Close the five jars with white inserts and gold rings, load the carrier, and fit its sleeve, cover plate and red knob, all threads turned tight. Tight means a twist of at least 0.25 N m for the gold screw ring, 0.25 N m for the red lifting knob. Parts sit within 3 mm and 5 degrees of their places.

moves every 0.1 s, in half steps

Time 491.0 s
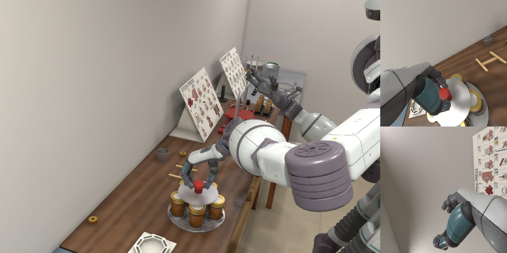C525 R587616637454429446424500565080t521507653i533608655m509608655e718695586 L521679512500600499596499473032t522468653i534415655m509415654e570591396

L501502497502582499500
L501502497503576498500
L501502497503568498500e515476485
L501502497502562499500
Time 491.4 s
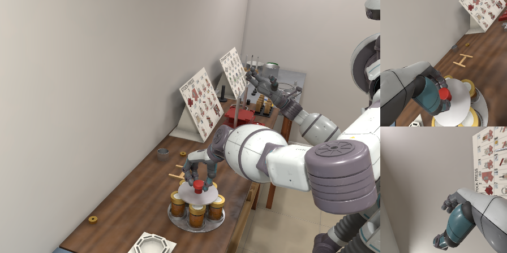C525 R587616637454429446424500565080t521507653i533608655m509608655e718695586 L521679511500600499572500431032t522468653i534415655m509415655e576586390

L502502499501558497500e493472504
L502502499501554497500
L501502497501552497500
L501502497501552497500
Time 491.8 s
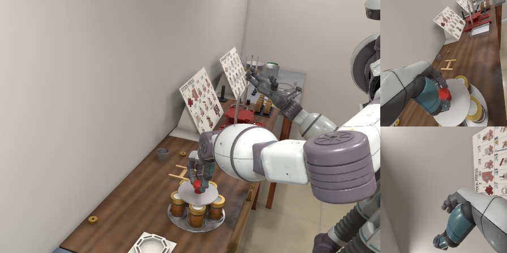C525 R587616637454429446424500565080t521507653i533608655m509608655e718695586 L521679511499600500535500406032t521468653i534415655m509415655e575582391

L502502499499554498500e478494519
L502502499499556498500
L502502499499560498500e472504527
L502500499499570498500
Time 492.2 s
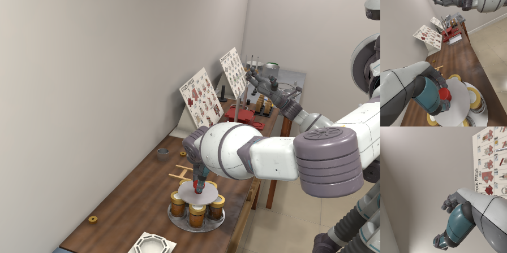C525 R587616637454429446424500565080t521507653i533608655m509608655e718695586 L520679511499600500496500400032t521468653i534415655m509415655e570582396

L502500499499580498500
L502500499499586498500e448512559
L502500499499588498500
L500500500497590499500e443504575
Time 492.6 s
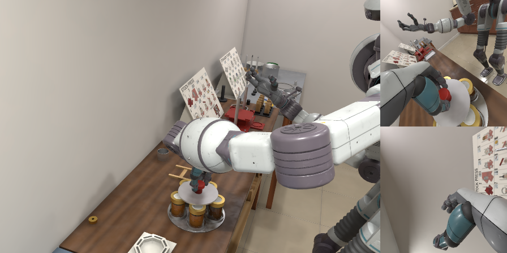C525 R587616637454429446424500565080t521507653i533608655m509608655e718696586 L520679511499600501447500415032t520468653i534416655m509415655e561585406

L500500500497590499500
L500500500497590499500e448498579
L502500499497590499500
L502500499497592502500e458494576
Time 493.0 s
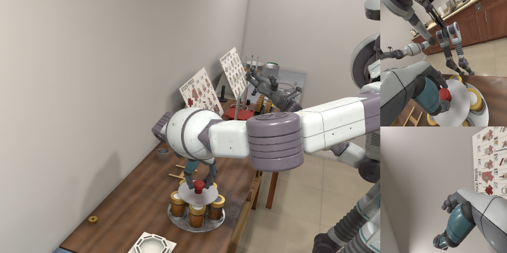C525 R587616637454429446424500565080t521507653i533608655m509608655e718695586 L520679511500600502404501472032t520469653i534416655m509415655e550586421

L500500500497590502500
L500500500497590502500e467488569
L500500500497590502500
L501500502497590502500e477484554
